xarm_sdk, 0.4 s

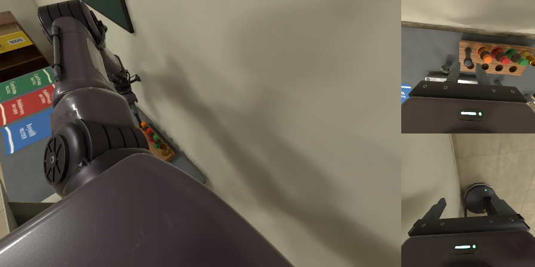R 155 -465 251, 0 0 -100, -100 0 0, 110. L 248 744 191, 0 0 -100, 1 -100 0, 36. Base. Head 48 54. Camera 102 56 803, 40 43 -81, 74 -67 0
right.set_servo_cartesian([155.1, -465.4, 251.4, 179.9, -0.2, -90.1])
right.set_gripper_position(850)
left.set_servo_cartesian([248.2, 744.2, 191.0, -179.9, 0.1, 0.5])
left.set_gripper_position(281)
base.move(0.0, 0.0, 0.0)
head.move(47.6, 53.9)

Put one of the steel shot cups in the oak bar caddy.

right.set_servo_cartesian([155.0, -465.8, 251.2, 179.9, -0.2, -90.1])
left.set_servo_cartesian([234.1, 732.9, 191.4, -180.2, 0.0, 0.5])
left.set_gripper_position(305)
